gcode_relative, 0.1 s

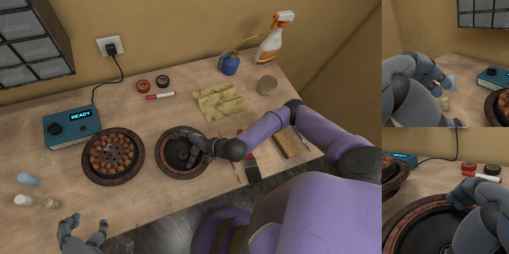R 507 -199 71, 44 49 -75, 76 -64 3, 83, tips 17 -21 99, 26 99 103, 7 99 103. L 603 110 230, 37 -52 -77, -92 -33 -22, 44, tips 17 -11 106, 26 -70 106, 7 -70 106. Camera 413 40 793, 13 -42 -90, -91 -42 7

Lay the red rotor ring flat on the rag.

T1 G91 G1 X-0.1 Y0.1 Z-3.1
T1 M100 (thumb) 0.0 4.5 1.9
T1 M100 (index) 0.0 -4.0 0.8
T1 M100 (middle) 0.0 -2.0 -0.1
